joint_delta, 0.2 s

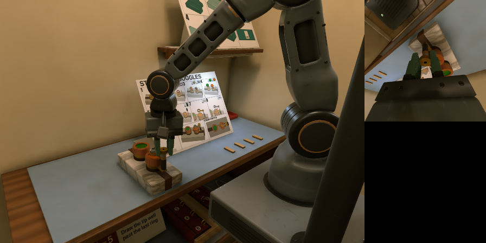R joints -38 12 125 0 44 64, 339 222 985, 0 0 -100, 43 90 0, 23. Torso joints 528. Base. Camera -129 553 1291, 71 -60 -36, -64 -77 3

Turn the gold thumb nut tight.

R500500500501499809489 B500500500
